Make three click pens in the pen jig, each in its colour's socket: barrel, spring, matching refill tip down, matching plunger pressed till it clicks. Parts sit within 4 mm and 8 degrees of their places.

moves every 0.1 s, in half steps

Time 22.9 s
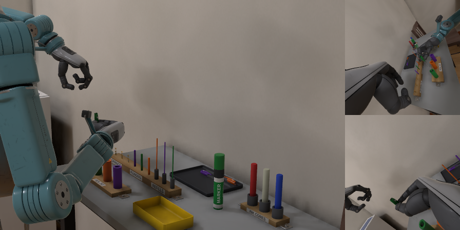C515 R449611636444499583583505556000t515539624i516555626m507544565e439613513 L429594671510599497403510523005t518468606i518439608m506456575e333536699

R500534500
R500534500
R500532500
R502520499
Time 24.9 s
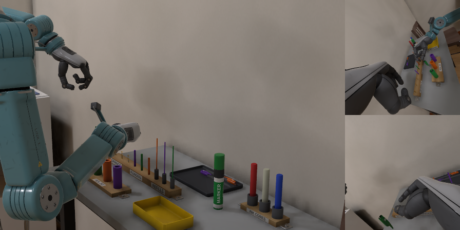C515 R461616635452529583587503549004t515533624i515561626m507544571e433616520 L429595671510599497403510523005t518468606i518439608m506456575e333536699

R558488517468502477500m500500502e560488540
R563490522470496476500
R569494525470490476500m500500502
R573496527471486477500
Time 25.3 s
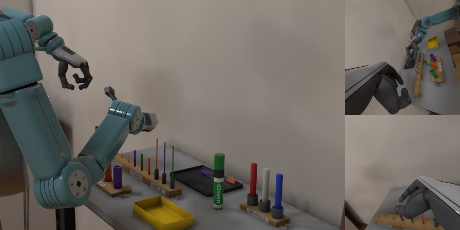C515 R475614639459557572587499550004t515533624i515561626m507544574e447612529 L429594671510599497403510523005t518468606i518439608m506456574e333536699

R576502524471486477500
R578510520471488477500
R576518512470490476500
R576524507470494476500
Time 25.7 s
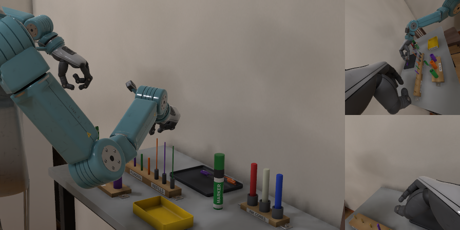C515 R491617643464576554581497558004t515533624i515561626m507544575e463603537 L429594671510599498403510523005t518468606i518439608m506456575e333536699

R573532502469500474500
R571536499469502474500
R567540496470504476500
R566542495470504476500
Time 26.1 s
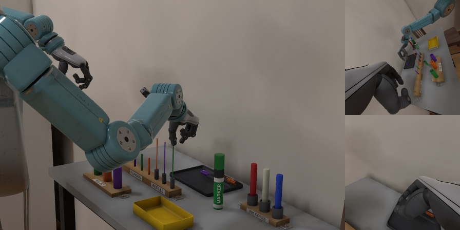C515 R506625642479591536581495559004t515533624i515561626m507544575e470596544 L429594671510599497403510523005t518468606i518439608m506456575e333536699

R566544495469506474500
R565544493469506474500
R561544493473508476500
R555542492475508477500
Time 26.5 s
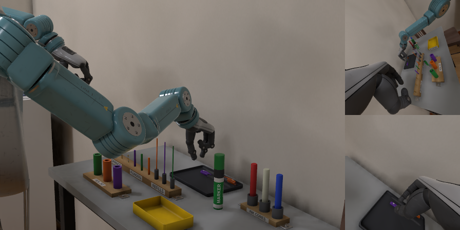C515 R521635640497599516582493557004t515533624i515561626m507544575e472590552 L429594671510599497403510523005t518468606i518439608m506456574e333536699

R542534492480506481500
R529524495486504487500
R515512498493502492500
R504504500
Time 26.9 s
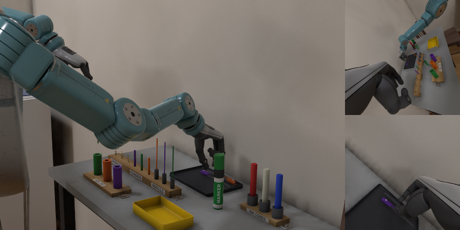C515 R528640639507600505583491555004t515533624i515561626m507544575e471588558 L429594671510599497403510523005t518468606i518439608m506456574e333536699

R500500500500500500500
hold
hold
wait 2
R494508506
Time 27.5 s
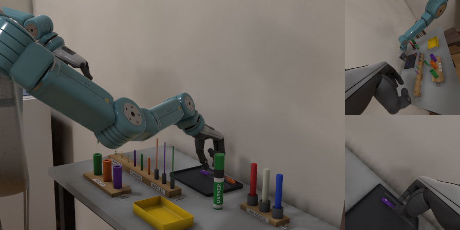C515 R528640639507600505583491555004t515533624i515561626m507544575e471588558 L429594671510599497403510523005t518468606i518439608m506456575e333536699

R490518510
R487524514
R487524514
R492522509
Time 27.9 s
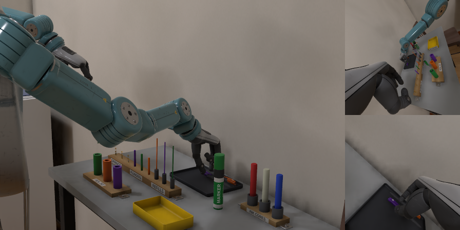C515 R525645642507600505583491555004t515533624i515561626m507544575e469588561 L429594671510599497403510523005t518468606i518439608m506456574e333536699

R495518507t500502500i500496500
Rt500505500i501494500
R499502503i501493500
R499500503t500504500i501493499
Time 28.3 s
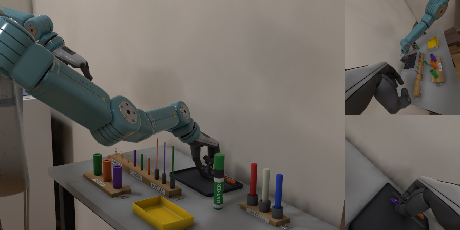C515 R525646642507600505583491555000t515537624i516556626m507544575e468588562 L429594671510599497403510523005t518468606i518439608m506456574e333536699

R500500504t500501500i500497499
Rt501504499i501495498m500500499
R499502503t501507497i501493497m500500497
hold
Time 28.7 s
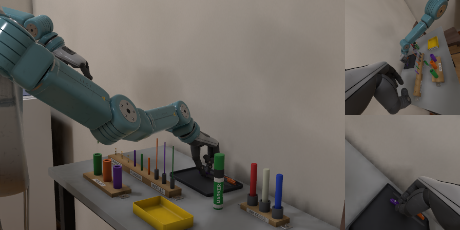C515 R525646643507600505583491555000t515537624i516553625m507544573e468587563 L429594671510599497403510523005t518468606i518439608m506456574e333536699

Rt501507498m500500497
Ri501494498m500500497
Rm500500497
Rm500500497
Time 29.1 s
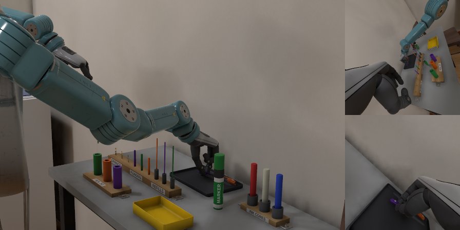C515 R525646643507600505583491555000t515537624i516554625m507544569e468587563 L429594671510599497403510523005t518468606i518439608m506456575e333536699

R500490500
R500470500m500500497
R492448498504498502500
R479430491509496508500
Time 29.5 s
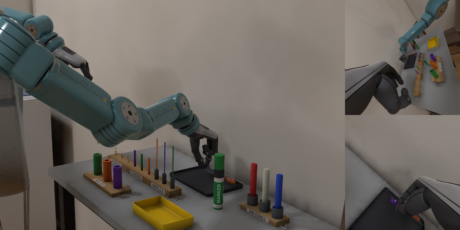C515 R523639643506600507583491556000t515538624i516554625m507544566e469588561 L429594671510599497403510523005t518468606i518439608m506456574e333536699

R463420484515496514500e521516440
R449416479523494519500
R438414476525492523500
R435414475526492525500
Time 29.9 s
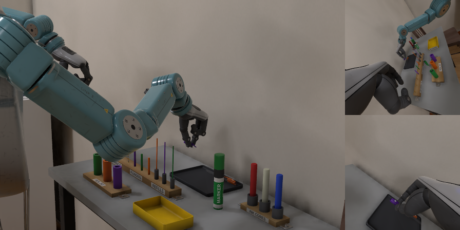C515 R512621639492597522581493558000t515538624i516554625m507544566e472592548 L429594671510599497403510523005t518468606i518439608m506456574e333536699

R436414472526492525500
R438416471526492525500
R440414467525494523500
R440414463524494521500
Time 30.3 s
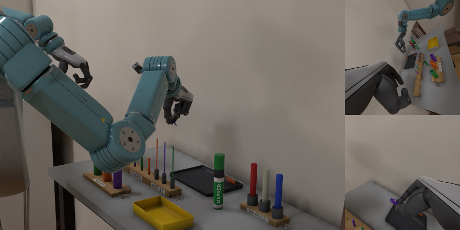C515 R499603633476589538579495561000t515538624i516554625m507544566e472595538 L429594671510599497403511523005t518468606i518439608m506456575e333536699

R440420460522494522500
R443430457523496524500
R446448457526498525500
R452472461529500527500
